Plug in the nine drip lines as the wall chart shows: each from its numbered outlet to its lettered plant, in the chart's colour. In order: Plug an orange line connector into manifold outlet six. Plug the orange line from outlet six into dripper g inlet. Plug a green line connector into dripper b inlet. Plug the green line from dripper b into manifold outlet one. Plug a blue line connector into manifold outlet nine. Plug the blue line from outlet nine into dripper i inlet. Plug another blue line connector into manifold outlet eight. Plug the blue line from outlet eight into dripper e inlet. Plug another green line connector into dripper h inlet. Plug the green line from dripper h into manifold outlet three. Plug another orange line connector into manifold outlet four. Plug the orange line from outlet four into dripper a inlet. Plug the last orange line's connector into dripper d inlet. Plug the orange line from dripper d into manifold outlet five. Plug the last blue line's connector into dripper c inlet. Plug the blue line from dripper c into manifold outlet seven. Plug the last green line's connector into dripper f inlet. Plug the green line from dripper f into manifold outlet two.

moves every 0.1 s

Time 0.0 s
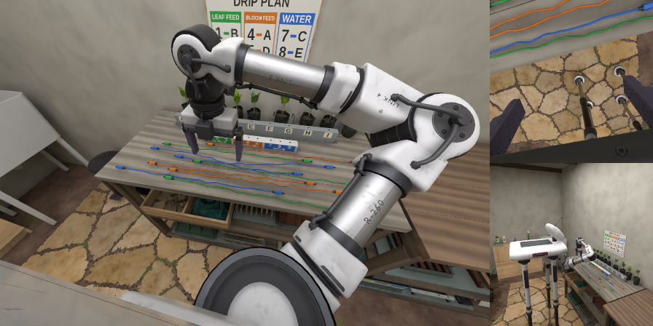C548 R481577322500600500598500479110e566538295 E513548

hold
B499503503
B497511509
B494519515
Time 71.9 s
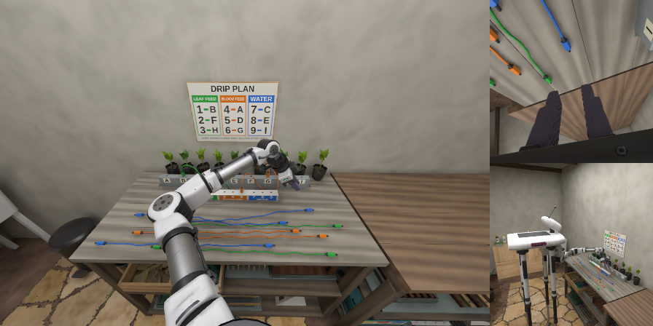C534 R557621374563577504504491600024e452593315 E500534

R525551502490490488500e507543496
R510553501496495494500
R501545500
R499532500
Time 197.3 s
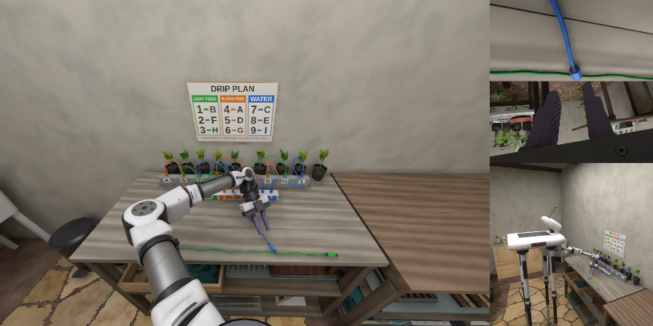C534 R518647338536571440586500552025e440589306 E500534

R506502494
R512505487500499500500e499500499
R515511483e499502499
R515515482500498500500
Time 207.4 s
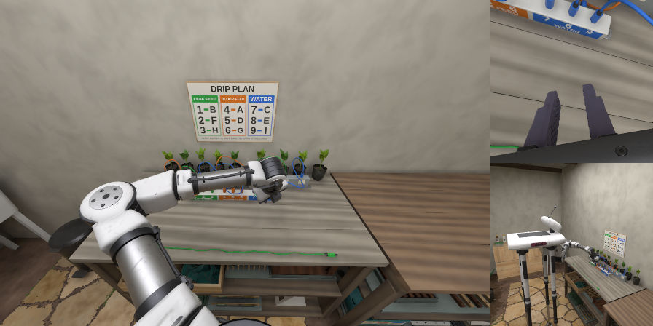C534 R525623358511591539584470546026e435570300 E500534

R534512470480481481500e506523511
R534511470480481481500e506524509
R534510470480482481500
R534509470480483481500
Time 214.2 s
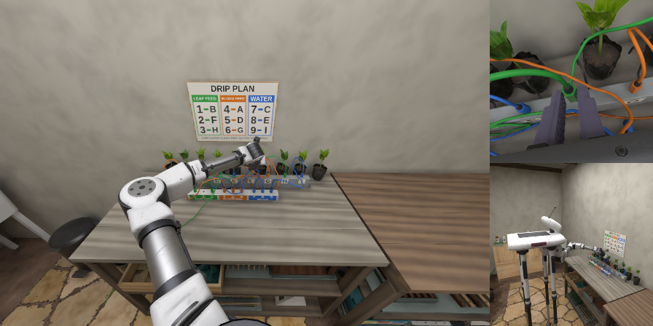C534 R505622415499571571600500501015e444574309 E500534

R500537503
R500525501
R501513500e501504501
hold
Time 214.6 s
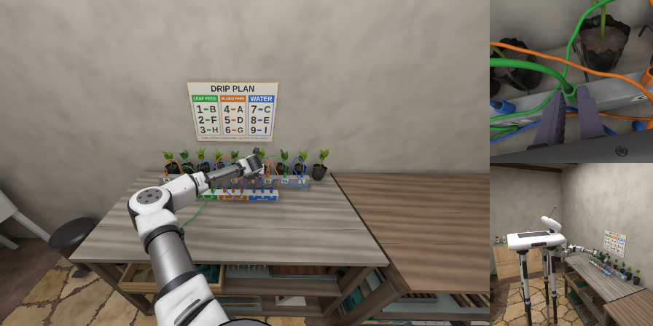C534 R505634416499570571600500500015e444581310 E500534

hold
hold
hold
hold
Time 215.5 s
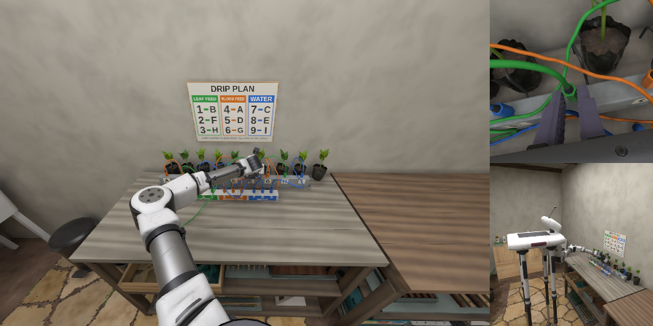C534 R505634417500571571600500500015e445581311 E500534

R500505502
R500508500
R500511500
R500508500
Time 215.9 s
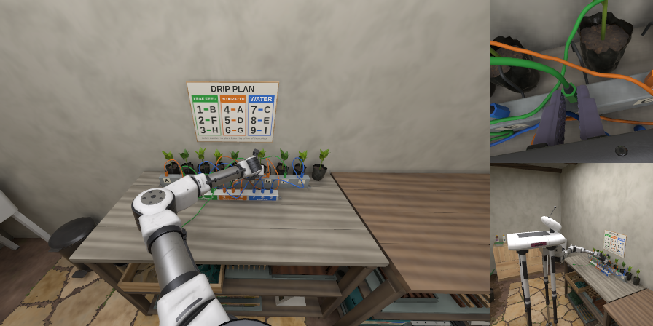C534 R505637418500570571600500500015e445584311 E500534

hold
hold
hold
hold
R500507500
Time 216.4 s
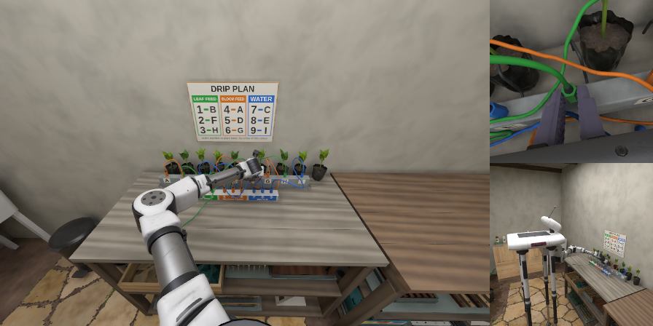C534 R505638418500570571600500500014e445584311 E500534

R500510500
R500513500
R500515500499501500500
R500515501
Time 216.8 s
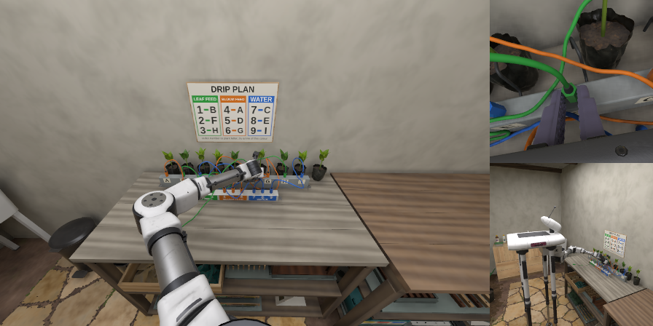C534 R505639418500569572600500500015e445586311 E500534

R500510500498500500500
R500505500
R500500500e501492501
R500499500e502492502
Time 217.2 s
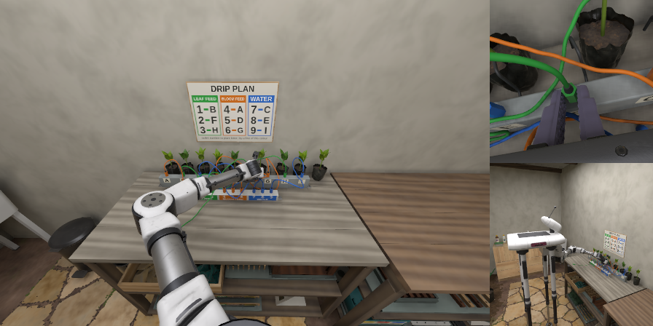C534 R505639418501570572600499500014e445585310 E500534

Re501497501
R500498500
hold
hold
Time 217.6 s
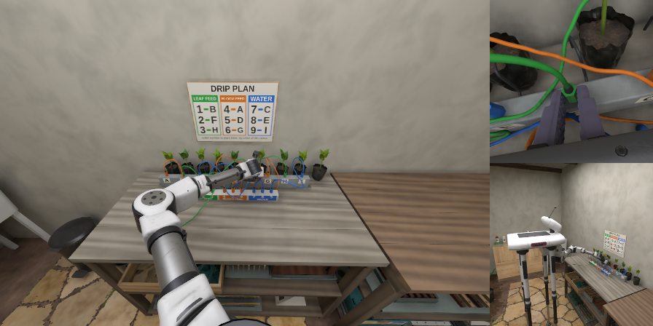C534 R505639418501570571600500500014e445584311 E500534

hold
R500499500500500500512
hold
hold
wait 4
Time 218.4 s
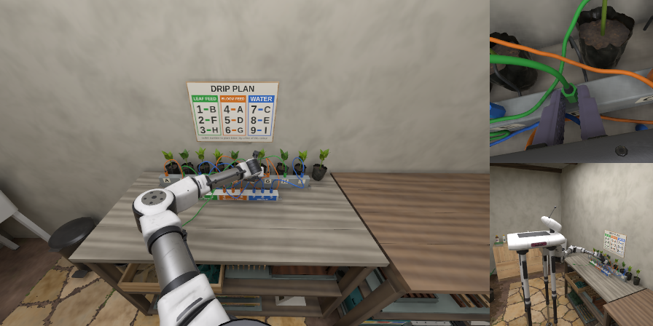C534 R505639418501570571600499500022e445584311 E500534

hold
R500499499
R499489492
R499477483
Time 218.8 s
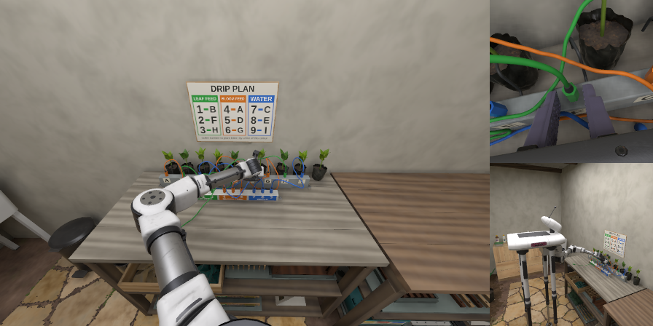C534 R505637416500570571600499500026e444583310 E500534

R499463473e485476486
R498455465499501501500e483468482
R492455457494507508500e483458477
R483463452487514514500
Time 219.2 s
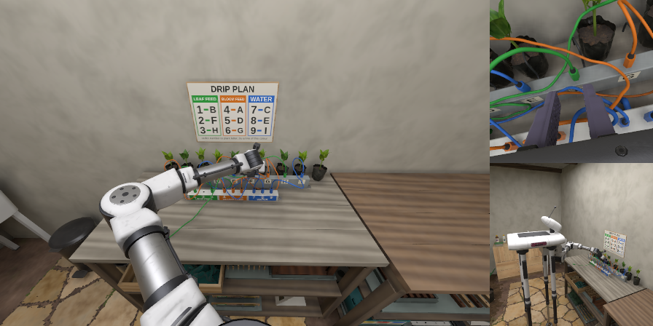C534 R504620402500573569600504496026e437570302 E500534

R470479449483518518500
R460495449481519520500
R454508453480520521500e485478470
R453514457480520521500e488485475
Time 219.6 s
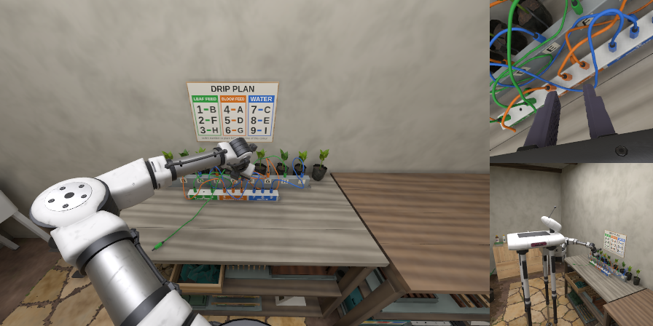C534 R489615380494587548590526465026e430557288 E500534

R452516460480520521500e487501480
R453517461480520520500e488503482
R453516462480520520500e491497483
R453514462480520521500e491502485
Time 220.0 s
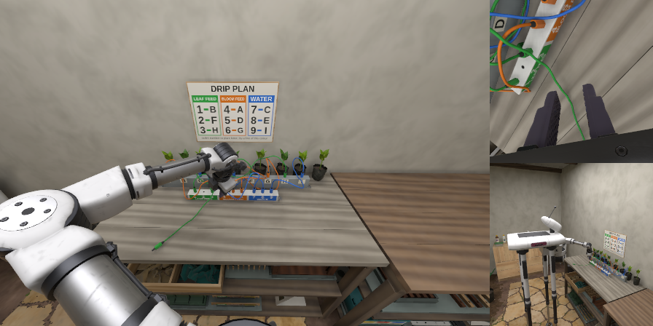C534 R469622363478594527565535433026e425556280 E500534

R453515461480520521500e492502485
R452515462481520521500
R451514462481520521500e492499481
R450513461481519521500e491502480
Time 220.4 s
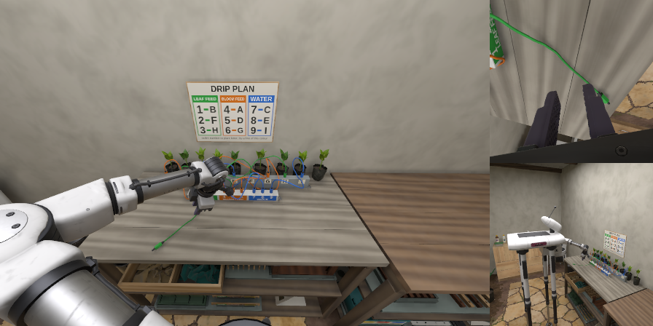C534 R449628346455589510531527409026e421556272 E500534

R449516460481519520500e493496477
R450519461482519519500e496490477
R459526468485516516500e498496487
R471531478489511513500
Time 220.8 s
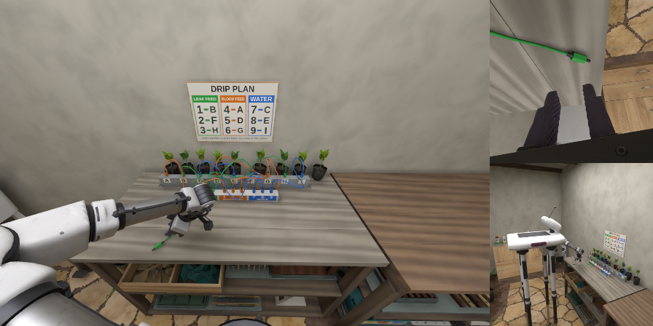C534 R428637330434575504500506400026e419554263 E500534

R485530489494506507500
R495524496
R500513499
R501504500500500500500
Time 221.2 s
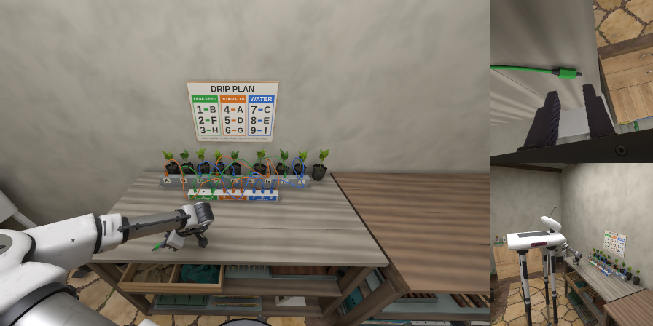C534 R424647327430571504495500400026e418559265 E500534

hold
hold
R498498504500492499500
R496497508500484499500
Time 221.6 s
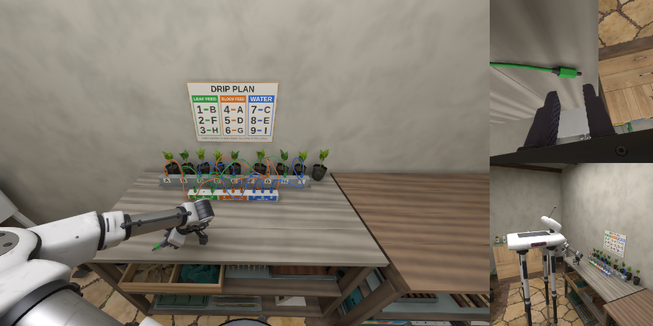C534 R424646328430571498503500400026e418559266 E500534

R496497511501475498500
R496496512501469498500e505515524
R496497512501466497500e511507529
R497500512501465497500e514501530
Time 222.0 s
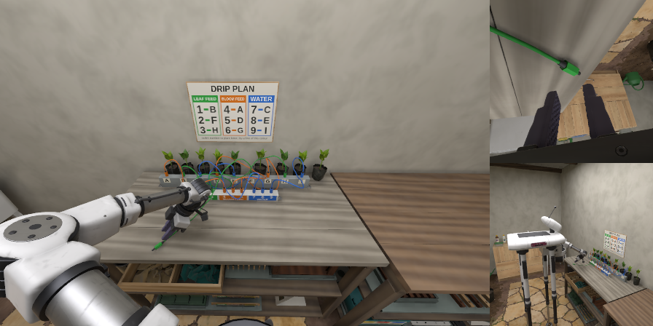C534 R422645333441574469547501412026e420564276 E500534

R498502513501467498500e516497529
R499503513501471498500e513503524
R499504510501479499500e507509515
R499505507501486499500e503511509
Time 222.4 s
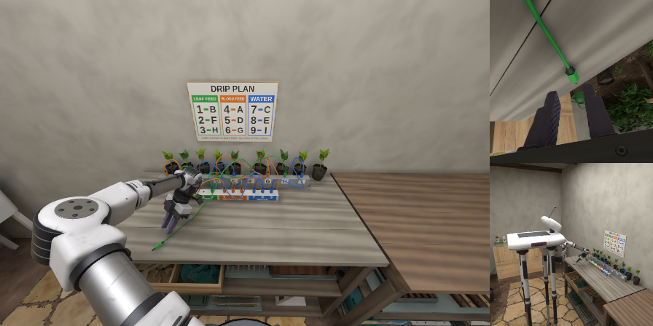C534 R422647338459576450577500436026e426566286 E500534

R499503503501493499500
hold
R500500500500500500500
hold
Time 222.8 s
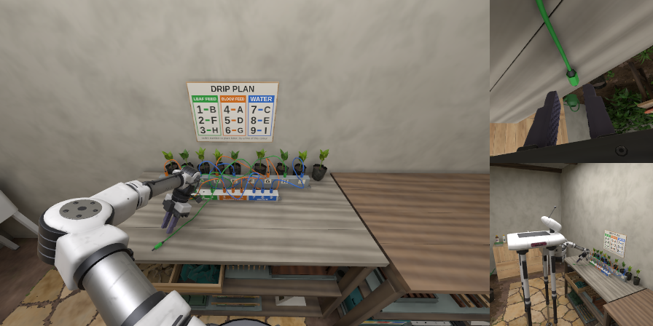C534 R421647338461577449580500440026e426567287 E500534

hold
R495503493
R490506486
R486511482500499500500
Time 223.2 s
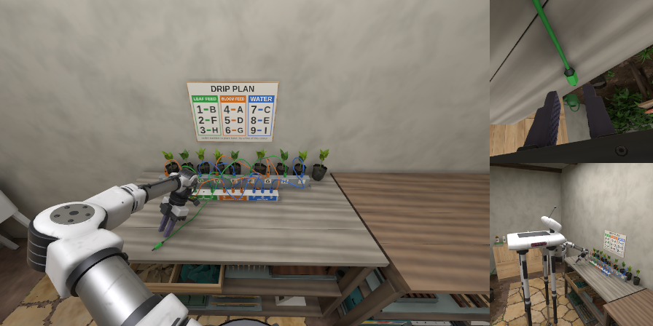C534 R419649335461577449580500440026e424568285 E500534

R485516482500498500500
R489519486
R494519491e497507497
R497515496
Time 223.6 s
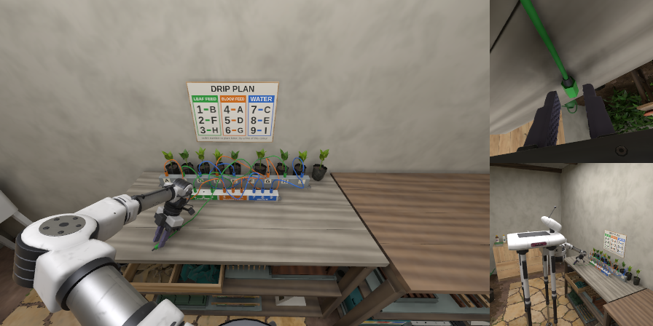C534 R414657329462577448581500441026e421571281 E500534

R499510499
hold
hold
R500500500500500500473
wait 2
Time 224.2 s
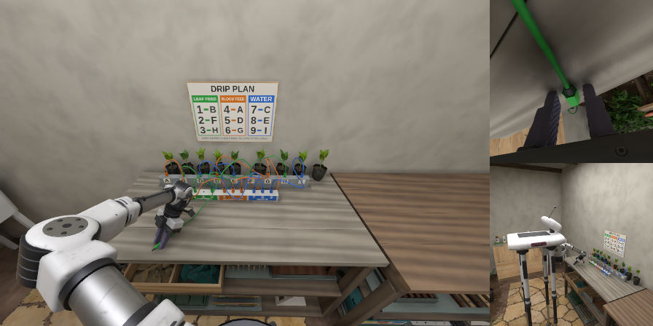C534 R414658329462577448581500441026e421572281 E500534

hold
hold
hold
R500499500
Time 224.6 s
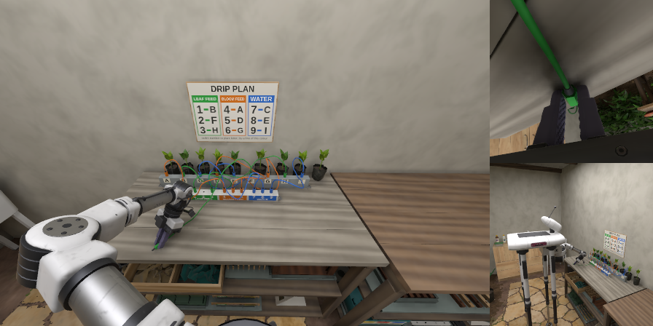C534 R414658329462577448581500441015e421572281 E500534

R501495501
R502491502
R502486503
R502483503
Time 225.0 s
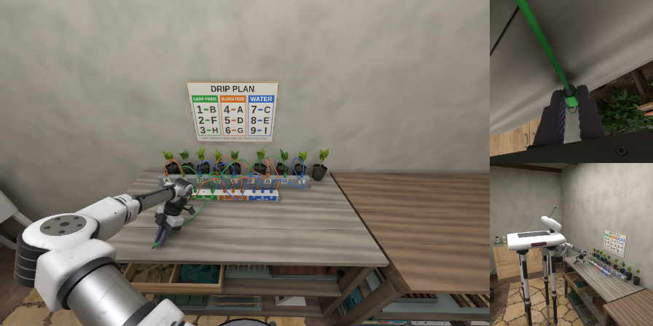C534 R415655330462577448581500441015e422570281 E500534

R502484503
R502487503
R502493502
hold
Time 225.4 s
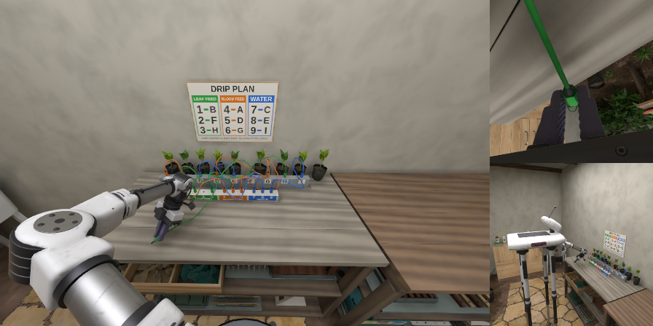C534 R416649331462577448581500441015e422568281 E500534

hold
hold
R500486500e501489497
R500469501501500500500e502479494
